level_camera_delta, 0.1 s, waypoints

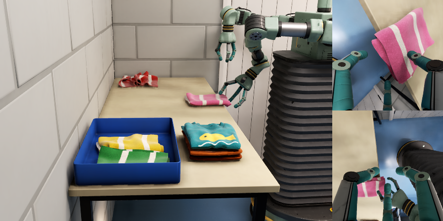R 337 318 1887, 0 100 0, 87 0 -50, 44, tips 0 -30 147, 26 15 147, -26 15 146. L 329 492 1682, -63 78 -7, -77 -63 -7, 100, tips 0 58 147, 51 -29 147, -50 -29 147. Base. Camera 506, 0 31 95, 100 -1 0

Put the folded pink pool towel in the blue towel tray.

R500500500500500500499t500500500i500500500m500500500 L476516497500500500501t500500500i500500500m499500500 B499500500
